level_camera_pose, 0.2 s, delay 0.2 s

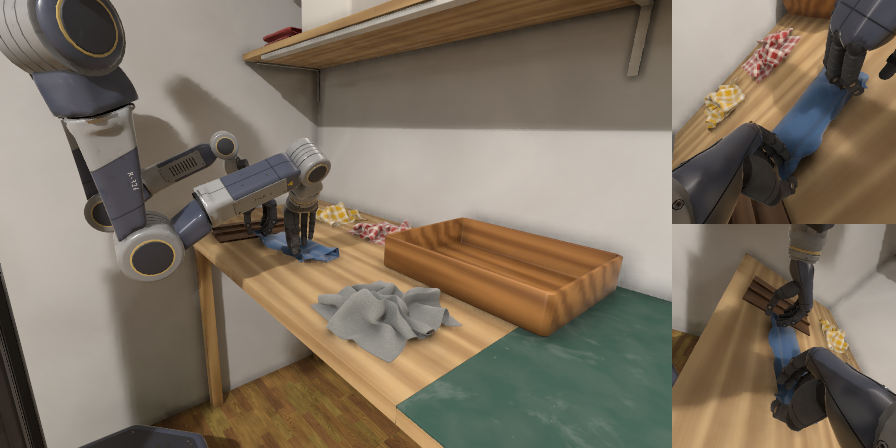R -95 269 785, -1 100 4, -23 -4 97, 24, tips 15 27 124, 21 66 125, 4 67 125, -12 67 121, -28 69 109. L -208 276 925, -18 98 -10, -86 -21 -46, 24, tips 15 -27 124, 21 -66 125, 4 -67 125, -12 -67 122, -28 -69 109. Base. Camera 1070, 0 27 96, 100 -1 0
R476567446499600504477496597024t500500500i500500500m500500500r500500500l500500500 L448569481482598490414479454024t500500500i500500500m500500500r500500500l500500500 B500500500

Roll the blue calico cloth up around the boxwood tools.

R474567444499600504478496598030t500497500i500503500m500503500r500503500l500503500 L445569480482598490413480454030t500503500i500497500m500498500r500497500l500497500
